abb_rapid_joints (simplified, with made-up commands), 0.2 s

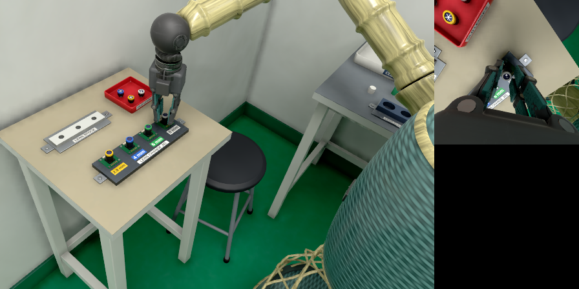R joints 116 19 67 101 113 73 137, 691 74 853, 0 0 -100, -89 -45 0, 24. Torso joints 452. Base. Camera 230 625 1480, 33 -63 -71, -80 -59 15
MoveAbsJ [116.4,19.1,67.2,101.1,112.8,73.2,136.7], v10, fine, tool0;
g_MoveTo 24.4;
Set_torso [452.0];
Set_base [0.0,0.0,0.0];

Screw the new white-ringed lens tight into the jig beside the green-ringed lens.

MoveAbsJ [113.9,20.1,70.4,101.1,110.5,75.8,112.3], v80, fine, tool0;
Set_base [0.2,0.0,0.0];
